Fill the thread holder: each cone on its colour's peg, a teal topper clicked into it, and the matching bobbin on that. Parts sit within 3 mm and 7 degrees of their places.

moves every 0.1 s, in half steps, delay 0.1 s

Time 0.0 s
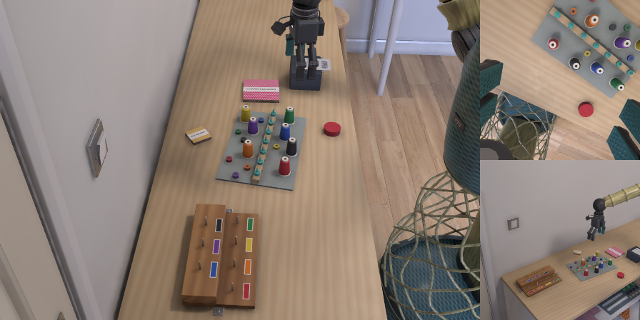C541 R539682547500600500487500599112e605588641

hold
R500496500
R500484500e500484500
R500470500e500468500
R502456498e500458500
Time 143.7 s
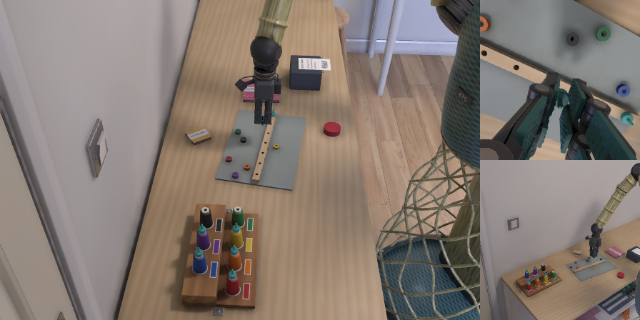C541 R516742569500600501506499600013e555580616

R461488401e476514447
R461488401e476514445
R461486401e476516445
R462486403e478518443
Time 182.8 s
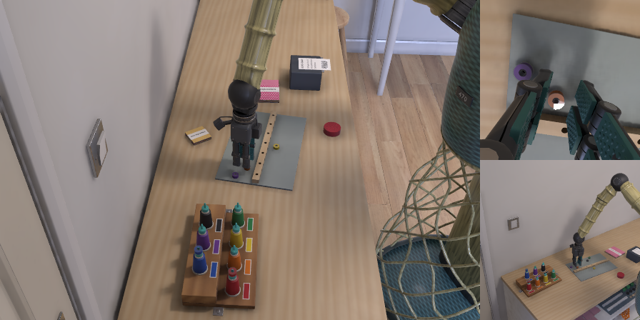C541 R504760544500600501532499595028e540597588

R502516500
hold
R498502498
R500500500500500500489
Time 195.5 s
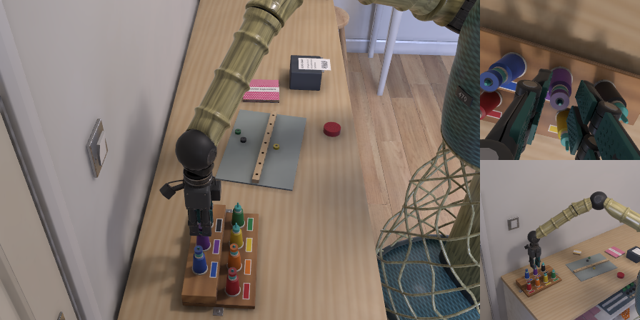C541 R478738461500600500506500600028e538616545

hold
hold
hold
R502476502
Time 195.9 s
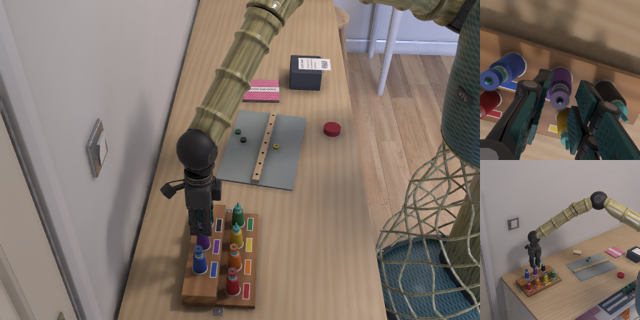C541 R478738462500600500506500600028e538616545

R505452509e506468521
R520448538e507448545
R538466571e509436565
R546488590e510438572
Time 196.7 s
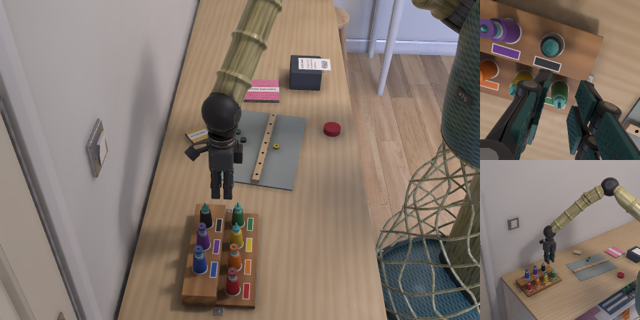C541 R493732490500600499506501600028e542595568

R550524594e510470555
R548524594e510472553
R548526594e513474550
R550526594e513476548
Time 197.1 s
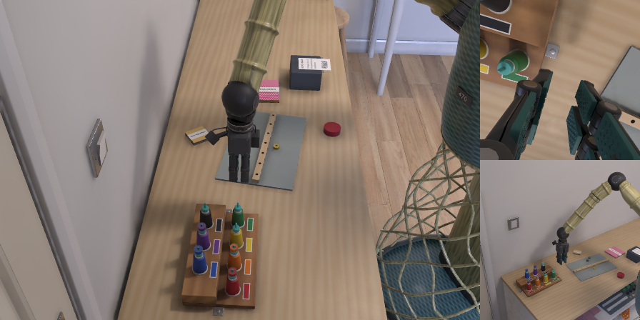C541 R503738510500600499506501600028e545589580

R550524596e513478546
R548522594e513478542
R548524594e514480538
R548526594502500500500e514482534
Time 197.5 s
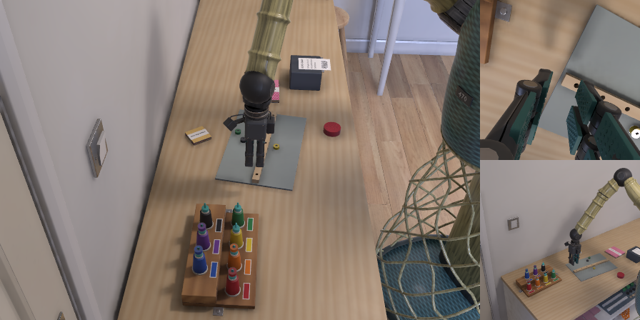C541 R514743531500600499506501600028e548584589

R548524594e515484530
R550524594e513484526
R548526592e512486517
R546528590e509488507
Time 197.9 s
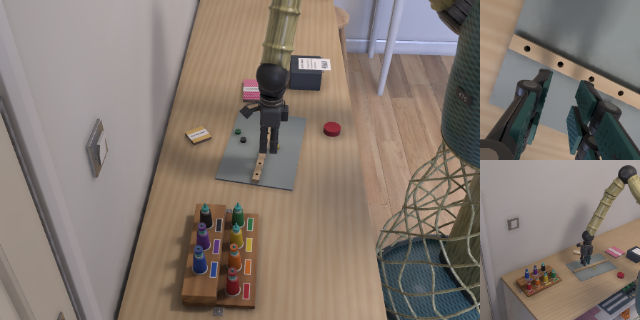C541 R523748549499600500506500600028e550581594

R543532583e504496496
R533532564e496502483
R521528543e493508475
R512516519e494506479
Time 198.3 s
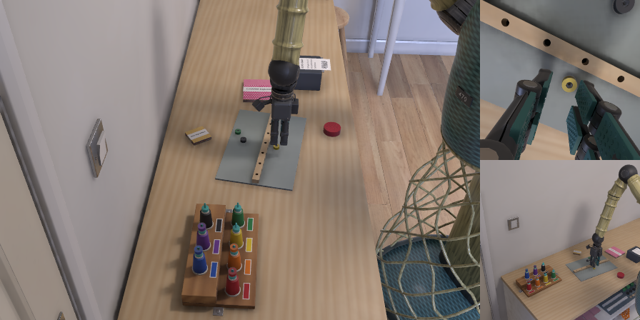C541 R532755566500600500506500600028e551580592

R506506505
hold
R500500500
R500502500
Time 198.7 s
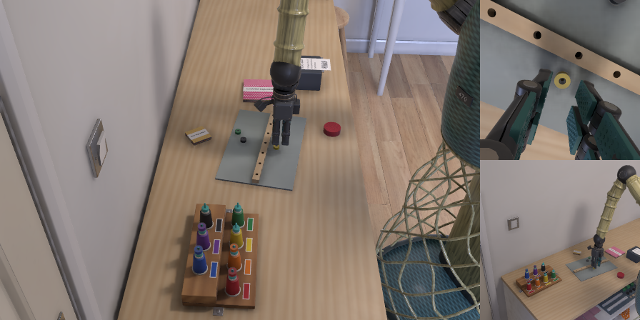C541 R532756567500600500506500600028e550581591

R500514500
R500524500
R500528498
R500526498
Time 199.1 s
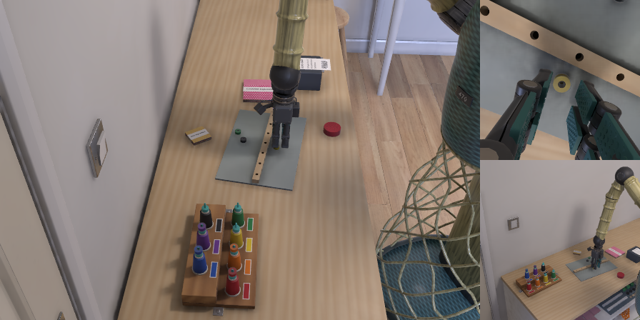C541 R532760567500600500506500600028e548584586

R500520500
R500512500
hold
hold
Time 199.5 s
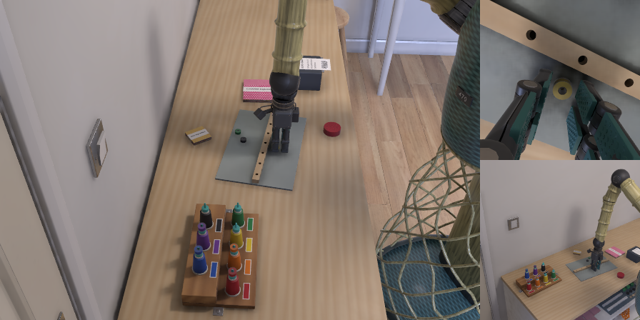C541 R532763567500600500506500600028e546586582

hold
R500500500500500500488
hold
hold
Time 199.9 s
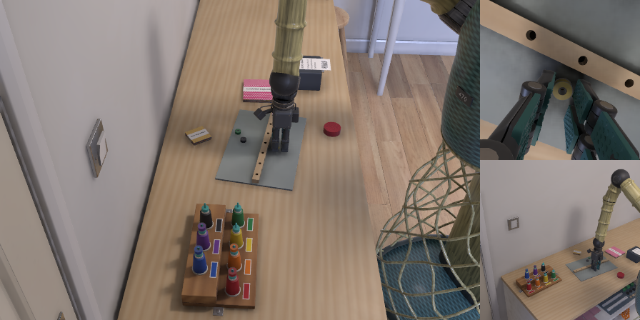C541 R532763567500600500506500600019e546586582

hold
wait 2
R502474500
R501450494
R492442467e523468563
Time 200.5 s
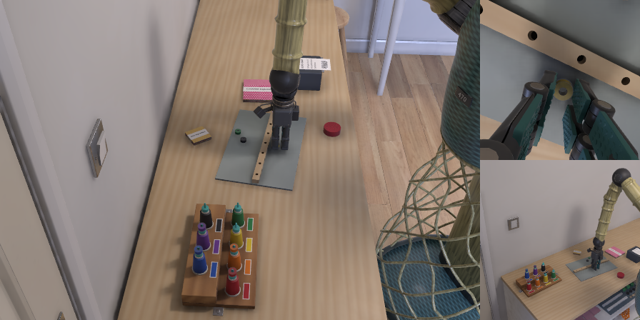C541 R532760567500600500506500600019e547585584

R481448435e515482544
R472458412e507492513
R471468402e499502490
R471474400e493508475
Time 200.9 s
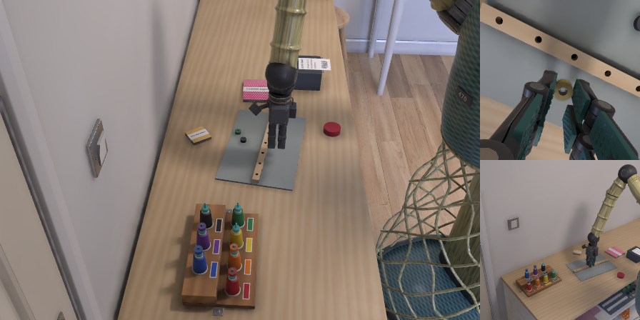C541 R527749549500600501506499600019e551580591

R471476400e491512469
R469478400e490514465
R469480400e488516462
R469480400e489516458
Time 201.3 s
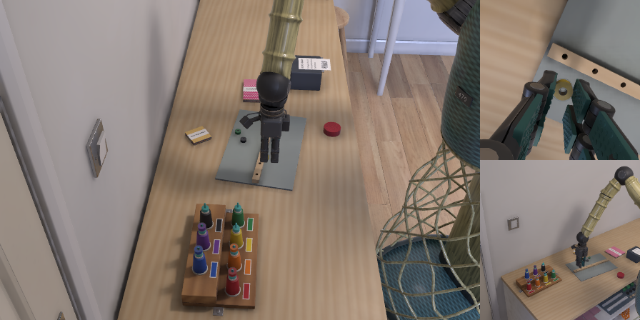C541 R520744528500600501506499600019e549583583

R469480400e489518456
R469478400e491518455
R469478400e491520453
R469478400e491522451
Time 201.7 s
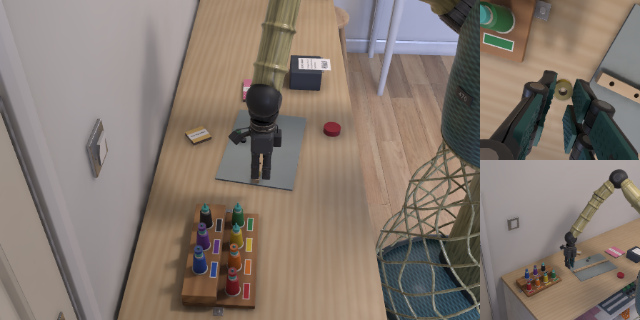C541 R513739506500600501506499600019e547587573

R469480400e492524449
R469482400e494526445
R469484400e494530443
R469492402e492536443
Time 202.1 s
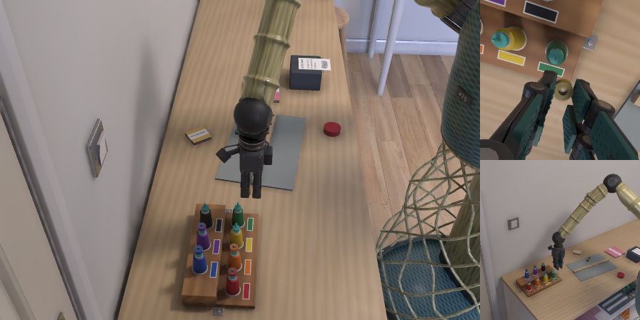C541 R506736484500600501506499600019e545593561

R472502410e492540443
R479518433e491538451
R487526458e492532465
R494520481e496518483
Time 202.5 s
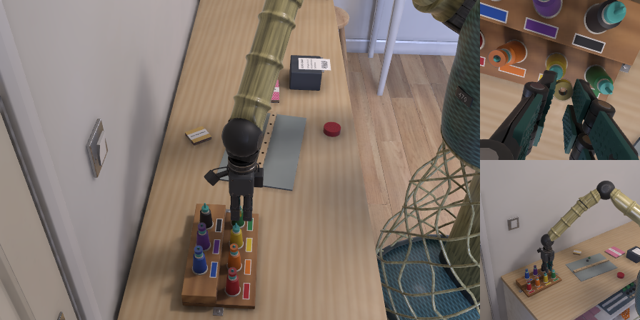C541 R502739469500600501506499600019e543601550

Re500504496
hold
R502498500
hold
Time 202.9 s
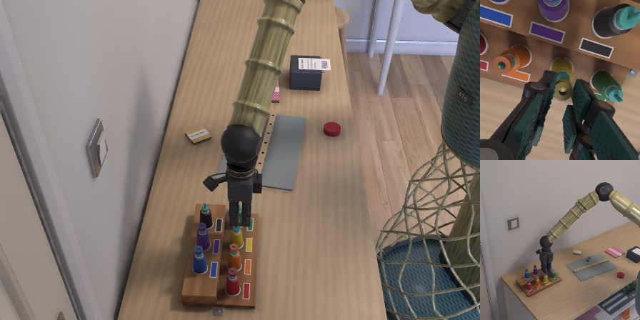C541 R502739469500600500506500600019e543602550

hold
R500504500
R500510500
R500516500
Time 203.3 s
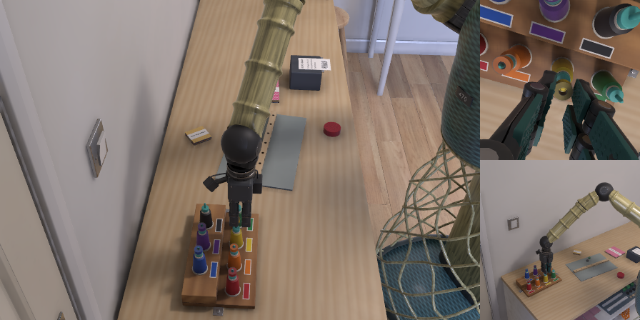C541 R502740469500600500506500600019e543602549

R500518500
R500518500
R502516500
R502514500
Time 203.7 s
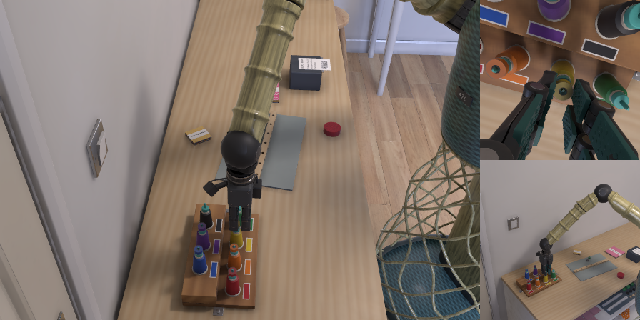C541 R502744469500600500506500600019e542605548

R500510500
hold
R500502500
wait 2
R500502500500500500509
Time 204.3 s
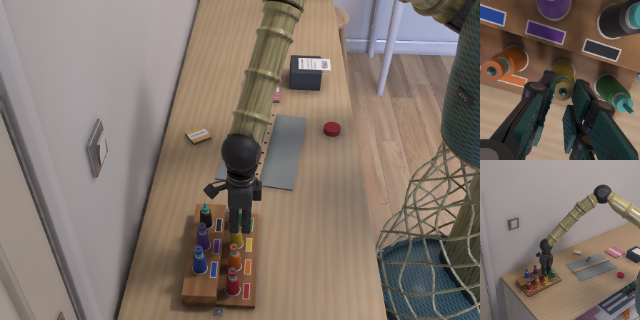C541 R502745469500600500506500600019e542605548

hold
hold
hold
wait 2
R502474502e502486514
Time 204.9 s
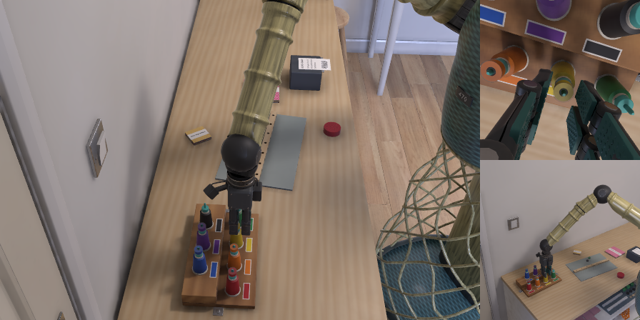C541 R501746469500600500506500600028e542605547

R501452510e507470527
R501446542500498500500e507458547
R504460577500494500500e504454569
R501480601500492500500e501460581
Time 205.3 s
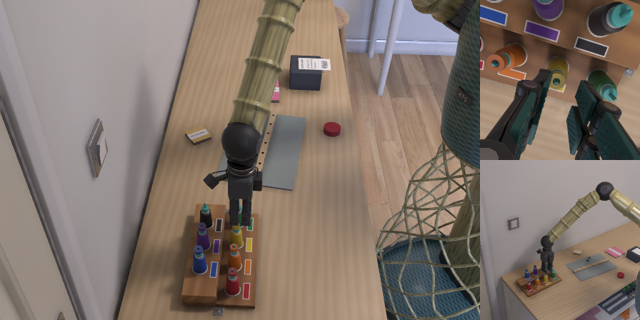C541 R502737475499600500505500600028e543597557

R502498609500492500500e499474582
R504510609500494500500e497482580
R504514607502494498500e498486576
R502516607502492498500e498490574
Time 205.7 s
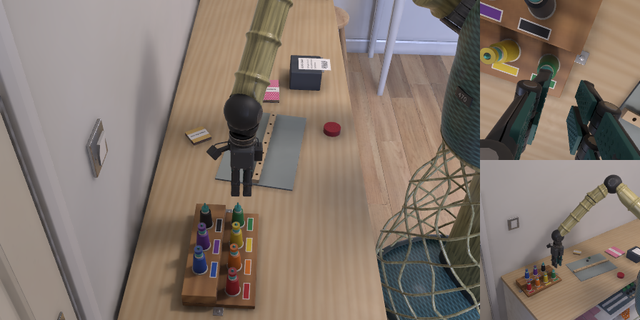C541 R502737498499600500499500600028e543592575

R502516609502492500500e501492577
R502514607500492500500
R504516607500492498500
R502516609502492500500
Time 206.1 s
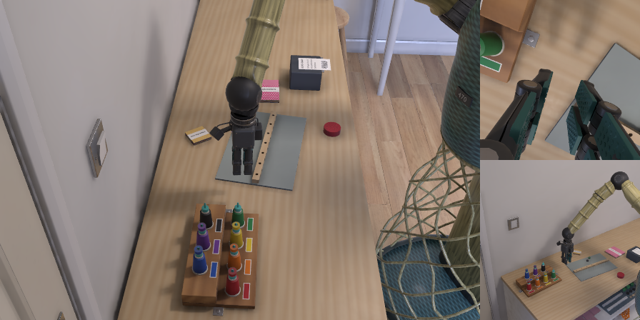C541 R503740519499600500494500600028e543591588

R502516609502492500500e507498577
R502514607502492500500e509504585
R502516607500494500500
R502518607500494500500
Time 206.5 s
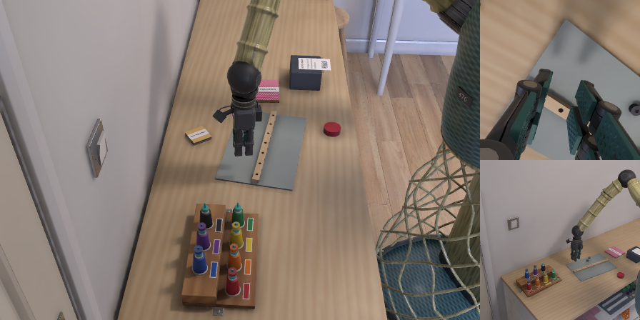C541 R503744545499600500487500599028e546591610

R504522605502492498500e512512576
R503528601502492498500e510518572
R502534593502494500500e507520561
R501538566502496500500
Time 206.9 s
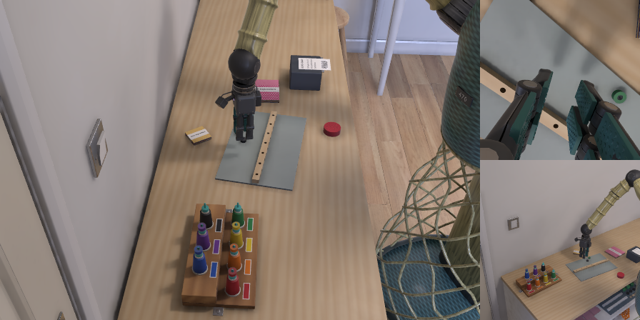C541 R504749568500600500482500598028e548595625

R502538538502496500500
R500524514
R502508502
hold
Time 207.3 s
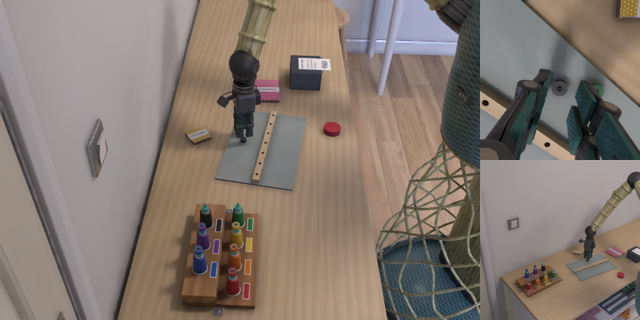C541 R504756575500600500480500598028e547598627

hold
hold
hold
hold
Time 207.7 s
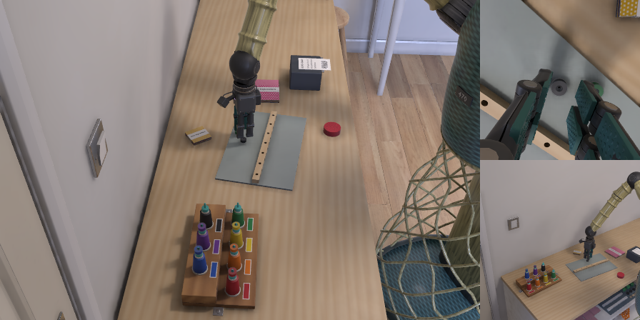C541 R504756575500600501480499598028e547597627

R500498498
hold
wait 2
R502512498498500500500
R502526498
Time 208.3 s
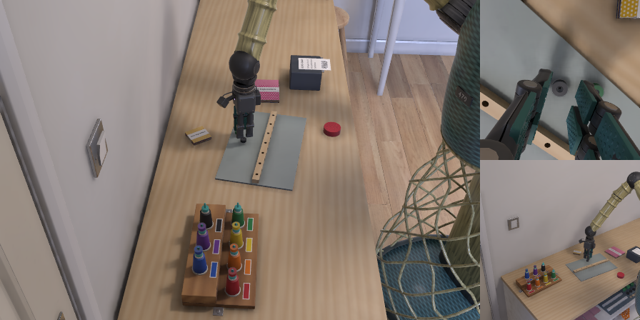C541 R504756575500600501480499598028e547597627

R500532500
R500528500
R500520500
R500512500
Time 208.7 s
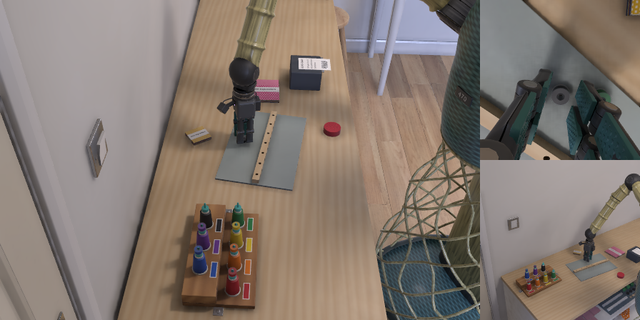C541 R504762575500600500480500598028e544601624

hold
hold
hold
R502498498500500500485
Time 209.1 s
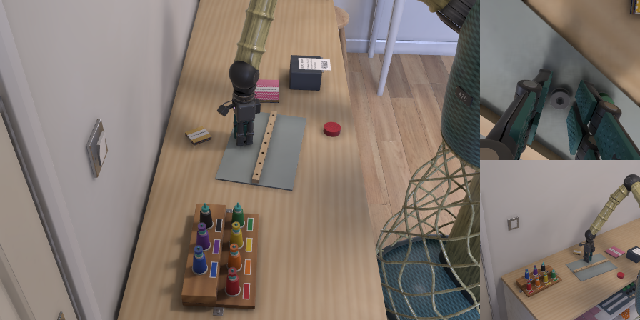C541 R504763575500600500480500598028e544602624

hold
R500500500
Re501504508
hold
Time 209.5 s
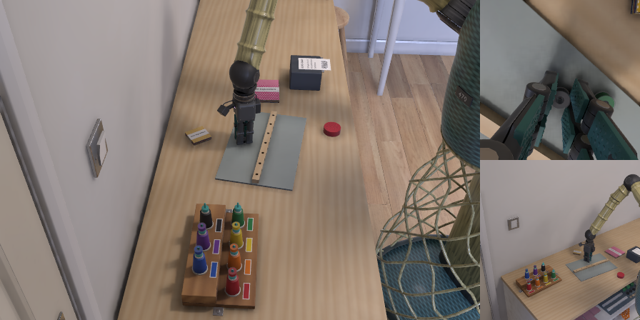C541 R504763575500600500480500598017e544602624

hold
hold
R502478498
R501454494
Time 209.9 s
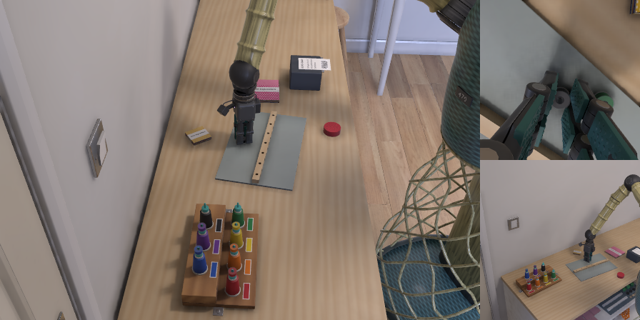C541 R504763575500600500480500598017e544601625

R493440469500502500500
R487442438500504500500e506476481
R479452417500506500500e496482459
R476464407500508500500e488490444
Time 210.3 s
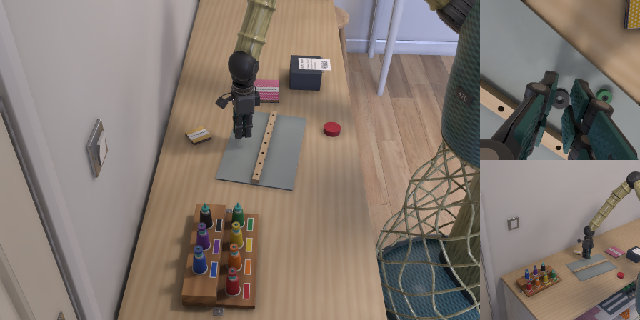C541 R503752569500600500481500598017e547596624

R477470403500508500500e485496436
R477472403500508500500e485498434
R477472401500508500500e485500434
R477474401500508500500
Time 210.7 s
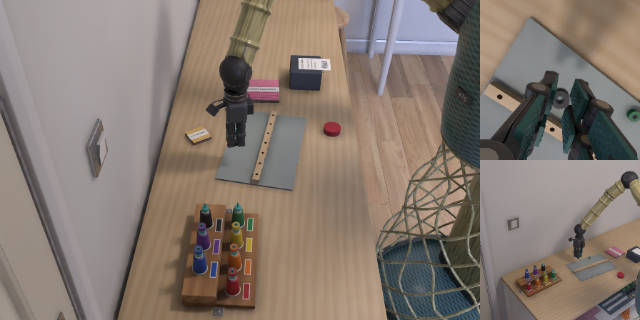C541 R497745548500600500487500599017e544595610

R475476403498508500500
R477476403498508500500
R477474403500508502500e491508435
R477474401500508502500e493510435
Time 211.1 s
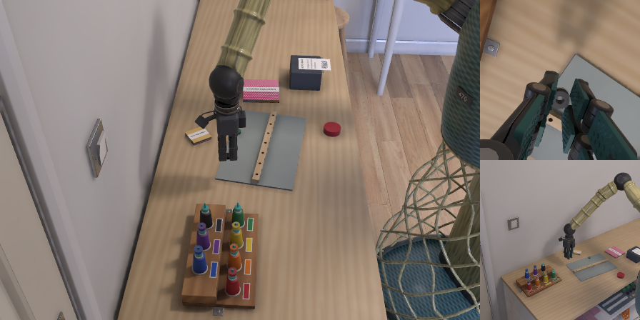C541 R491739525501600500494500600017e541596592

R477474403500508500500
R477476403498508500500
R475476401498508502500
R477478403500506502500e495518433
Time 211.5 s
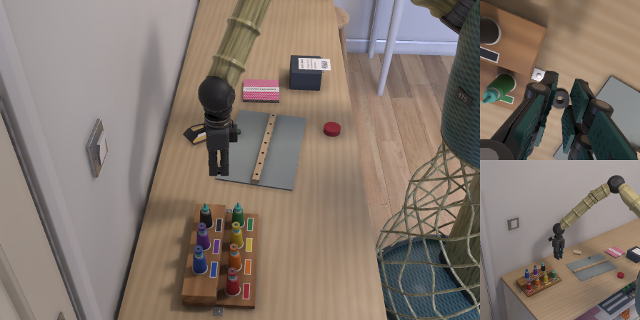C541 R486734503500600500500500600017e540598576

R476480405500506500500
R478486413500508500500
R484498430
R489504451498502502500
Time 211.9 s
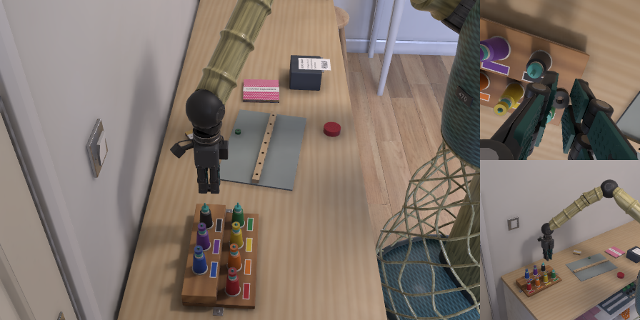C541 R481730484501600501505499600017e539604562

R493506475498502502500
R497502492
hold
hold
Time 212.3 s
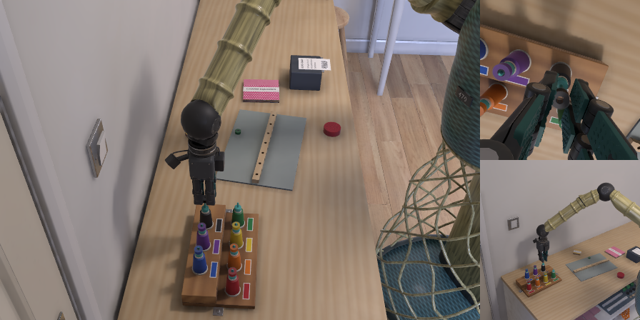C541 R480732479500600500506500600017e539605559

hold
hold
R500500502
R500500504
hold
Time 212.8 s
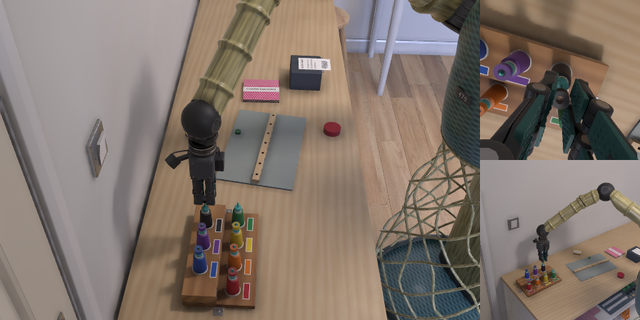C541 R480732479500600500506500600017e539605560

hold
hold
R500504498
R500510498
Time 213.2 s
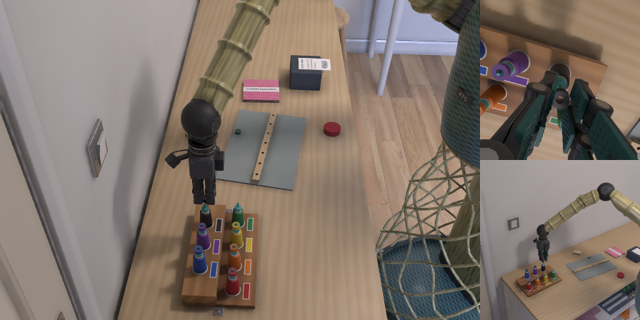C541 R480732479500600500506500600017e539605559

R500516498
R500518500
R500518500e492516503
R500518500e492516503
